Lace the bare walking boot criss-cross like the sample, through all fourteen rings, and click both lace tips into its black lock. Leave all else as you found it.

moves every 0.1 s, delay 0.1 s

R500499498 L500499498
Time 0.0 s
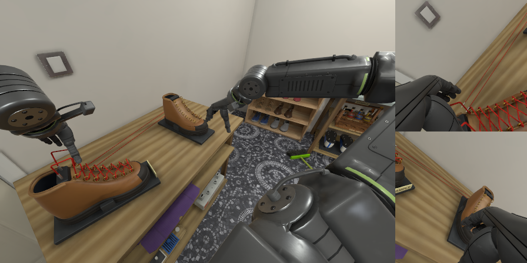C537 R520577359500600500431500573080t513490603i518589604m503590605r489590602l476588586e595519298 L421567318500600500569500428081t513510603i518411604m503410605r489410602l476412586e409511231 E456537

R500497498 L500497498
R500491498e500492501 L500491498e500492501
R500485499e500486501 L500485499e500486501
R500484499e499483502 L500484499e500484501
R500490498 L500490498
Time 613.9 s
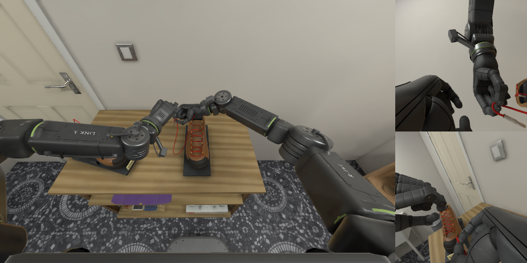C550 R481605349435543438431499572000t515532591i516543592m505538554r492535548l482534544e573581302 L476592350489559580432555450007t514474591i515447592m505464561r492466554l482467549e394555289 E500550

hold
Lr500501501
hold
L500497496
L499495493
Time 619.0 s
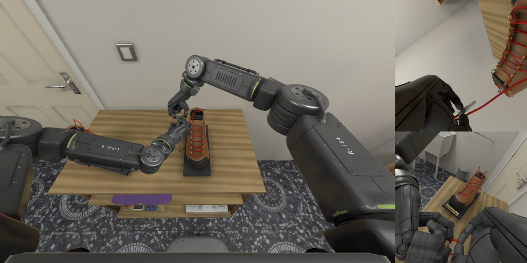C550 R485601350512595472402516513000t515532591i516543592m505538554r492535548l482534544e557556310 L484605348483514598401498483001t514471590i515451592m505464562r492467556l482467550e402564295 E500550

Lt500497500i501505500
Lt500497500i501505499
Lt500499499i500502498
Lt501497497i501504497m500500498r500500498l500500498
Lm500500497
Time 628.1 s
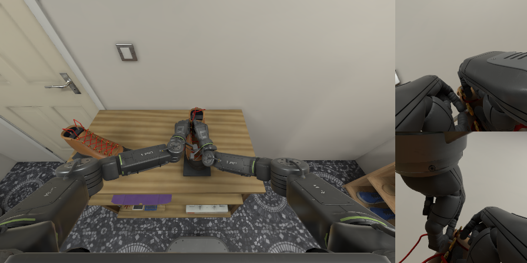C550 R497639374462545581495412547006t515526590i515553592m505536562r492534556l482533550e567602290 L492640373525573564504565424000t514469590i516455592m505463554r491464549l482465544e421598290 E500550

Lt501498500i501504498
R500499498 L500499499i501503498m500500501r500501501l500501501
R501497496 L498499499m500500502
R502495494 L496500499t500497499r500501502l500501501
R503493492 L493500498e495497500
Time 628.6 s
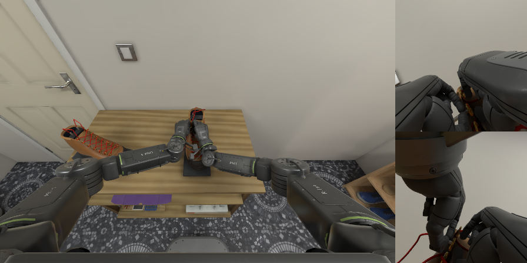C550 R497638373462545581496412547006t515526590i515553592m505536562r492534556l482533550e568602290 L491640373525573564504565424000t515469590i516457591m505463556r492465549l482466545e421598290 E500550

R504492490 L491499496e492496499
R506490487 L488496494500500499500e488495498
R508488485500500501500 L487494492499501498500
R510486484498499502500e521493498 L487491492497502495500
R511484485497499504500 L489488492496502492500
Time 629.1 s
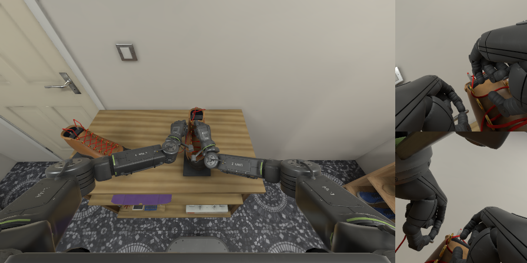C550 R499634368462545581496412547006t515526590i515553592m505536562r492534556l482533550e574601288 L487639371527573563505564424000t514469590i516457592m505463556r492466551l482466545e417596289 E500550

R510484488493499506500 L491485493494503489500
R509486492490498509500 L493483494492503487500
R507487495487497512500 L495481496490504485500
R506487498485497514500 L496481496490504483500
R505487499484498515500 L496481496490505483500
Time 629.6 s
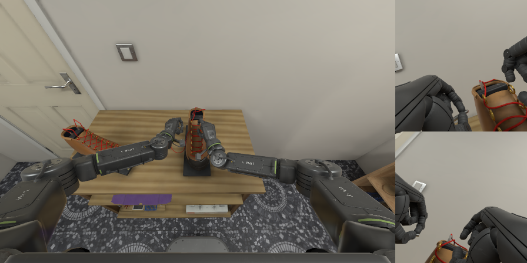C550 R503629364454551573505420559006t515526590i515553592m505536562r492534556l482533550e584598287 L484632369543573553512553416000t514469590i516457592m505463556r492466551l482466545e408592286 E500550

R505487499483498515500 L496481496490505483500
R505488498483497515500e514488501 L496481496489505483500
R505488499483497515500e513487502 L497481496489504483500
R505489499483497515500e513487502 L497481496489504483500
R506489499483497515500 L497482496490505483500
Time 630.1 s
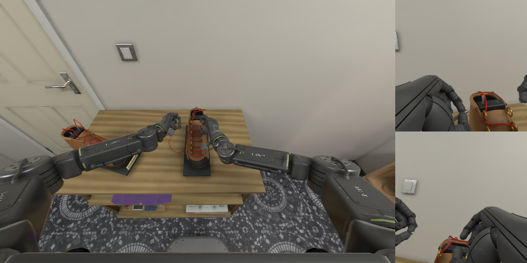C550 R505623364438555557519441578006t515526590i515553592m505536562r492534556l482533550e590593286 L483624367565566537518534408000t514469590i516457592m505463556r492466551l482466545e401587284 E500550

R505489499483497515500 L497482496490505483500
R505488499483497515500 L498483495490505483500
R502489497483497515500 L499484495489504483500
R501490495483497515500 L501486494489504483500t502497498i500502499m500501501l501500501
R498490493483498515500 L502487494489504483500
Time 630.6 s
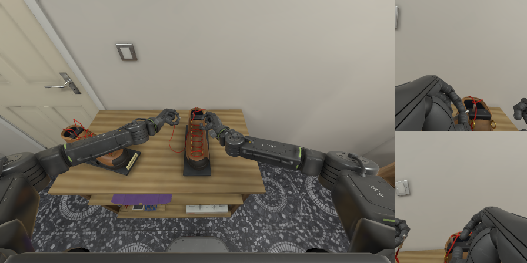C550 R506619363423551539526469591006t515526590i515553592m505536562r492534556l482533550e595588286 L482616365583552522518513402000t514469590i516457592m505463556r492466551l482466545e396581283 E500550

R495490491483498515500e504496499 L503488494490505483500
R493491490483497515500e503496500 L504489493490505483500
R491491489483497515500e502499499 L504489493490504483500
R491491488483497515500e502499499 L504489493489504483500
R491492488483497515500e501498500 L505489493489504483500
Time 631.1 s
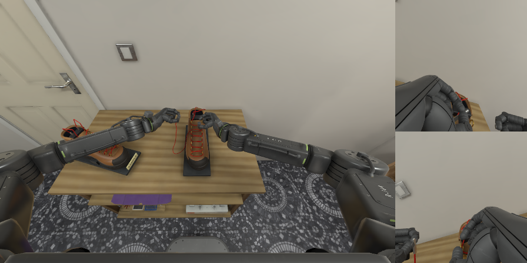C550 R503614358411539524526501596006t515526590i515553592m505536562r492534556l482533550e598586286 L484610362595530509512493401000t516468590i516456592m505464557r492466551l482466546e395579283 E500550

R491492488484497515500e501497501 L505489493490505483500
R491492488484497515500e500500500 L506489493490505483500
R490493489485497514500 L505490493490505483500
R488494491486498512500 L505490493490504483500t499497499
R485496493489498509500 L505491493491504485500
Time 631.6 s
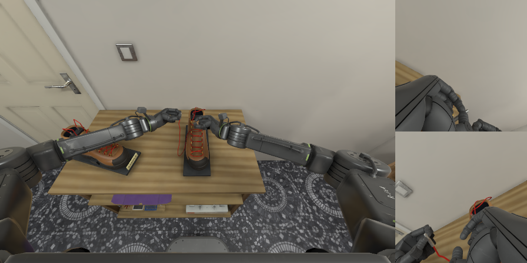C550 R498611353403522512518530594006t515526590i515553592m505536562r492534556l482533550e598586285 L487605359600505499500474403000t516468590i516456592m505464557r492466551l482466546e395577284 E500550

R484498495492499507500 L505492493492503487500
R486499497e489508503 L503494495494503490500
R490500498e490509501 L502496496496502493500
R494500498e493507501
Re497503501 L501498498
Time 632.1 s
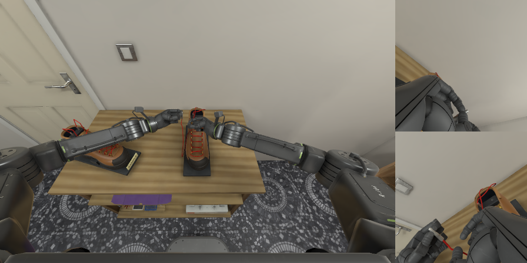C550 R492610352402515509515540590006t515526590i515553592m505536562r492534556l482533550e595588287 L488602357599488495491465407000t515468590i516456592m505464557r492466551l482466546e395577284 E500550

R500500499
Lm500499499l500500499
Lr500499499
hold
hold
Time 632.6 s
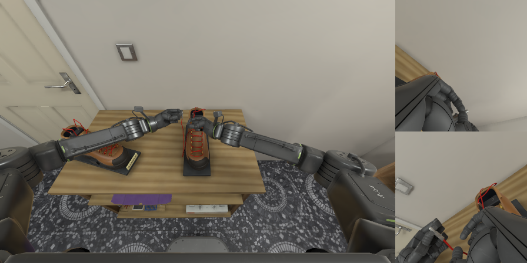C550 R491610352402515509515540590006t515526590i515553592m505536562r492534556l482533550e594589287 L488601357599487495491465407000t515468590i516456592m505463556r492465550l482466545e395577284 E500550

Lt500497498i500503498
R500500499
Lm500500499r500500499
hold
R500499499
Lt500496498l500499499
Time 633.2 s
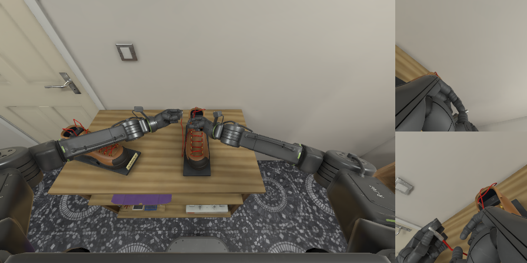C550 R491610352402515509515540591006t515526590i515553592m505536562r492534556l482533550e594589287 L488601357599487495491465407000t515468590i516456592m505463555r492465549l482466545e395577284 E500550

hold
R499500499 Li501504498
R497500499 Lm500500499r500500499
R493501499
R491501499
R489501500
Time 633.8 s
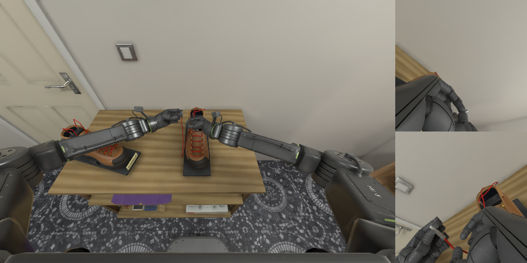C550 R489610352402515509515540591006t515526590i515553592m505536562r492534556l482533550e593589287 L488601357599487495491465407000t515468590i516456592m505463555r492465549l482465544e395577284 E500550

R489501500
R491501500
R494501499
R496500499
hold
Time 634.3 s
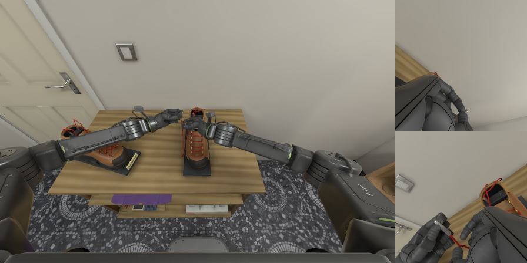C550 R485611353402515509515540590006t515526590i515553592m505536562r492534556l482533550e589591289 L488601357599487495491465407000t515468590i516456592m505463554r492465548l482465544e395577284 E500550

hold
hold
R500502499
R500504500
R499507500
R499507500
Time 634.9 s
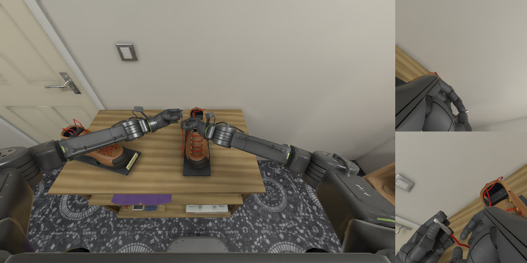C550 R485612353402515509515540591006t515526590i515553592m505536562r492534556l482533550e588592289 L488601357599487495491465407000t515468590i516456592m505463554r492465548l482465544e395577284 E500550

R499507500
hold
R500502499
hold
hold
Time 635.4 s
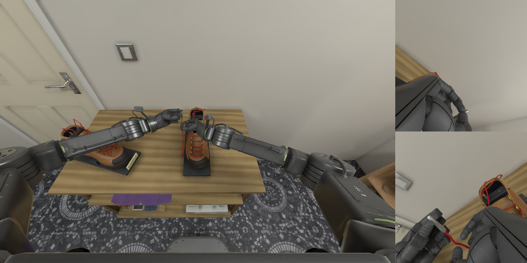C550 R484615353402515509515540591006t515526590i515553592m505536562r492534556l482533550e587593288 L488601357599487495491465407000t515468590i516456592m505463554r492465548l482465544e395577284 E500550

hold
Rt500504500i501495500
hold
Ri501495500
Rt500502500i501495500
Rt499502500i500495500
Rt499503500i500495499
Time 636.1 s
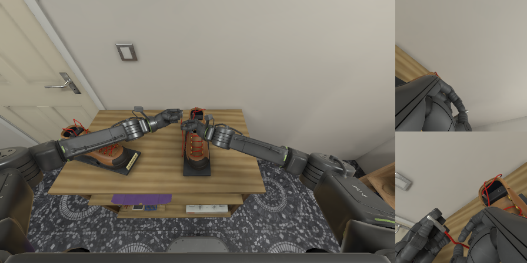C550 R484615353402515509515540591000t515530590i516547592m505536562r492534556l482533550e587594288 L488601357599487495491465407000t515468590i516456592m505463554r492465548l482465544e395577284 E500550

Rt500504500i500496499
Ri501495499
Rt501504500
Rt500505499i501495498
Rt500502498i500498498
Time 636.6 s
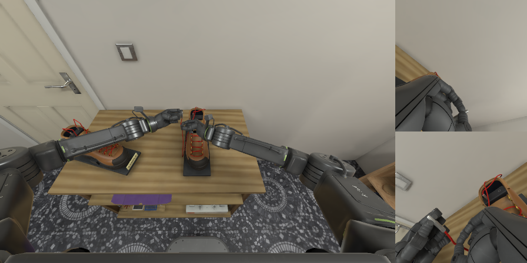C550 R484615353402515509515540591000t514532592i516543593m505536562r492534556l482533550e587594288 L488601357599487495491465407000t515468590i516456592m505463554r492465548l482465544e395577284 E500550

Rt501505497i501495496m500500499r500500498l500500499
Rt501506496i501494495m500500497l500500498
Ri501494496r500500497
Rm500500497l500500498
Rm500500497r500500498l500500498
